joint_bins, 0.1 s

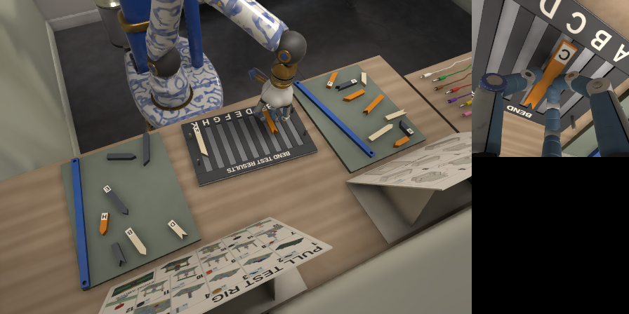R joints -26 12 10 101 -5 70 -46, 406 220 50, 0 -6 -100, 11 99 -6, 9, tips 0 -18 145, 5 8 142, -6 8 142. Torso joints 388. Base. Camera 846 -123 751, -44 23 -87, 42 91 3

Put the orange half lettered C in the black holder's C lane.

128 129 128 130 128 125 128 0 128 128 128 128 128 128 128 128 128 128 128 128 128
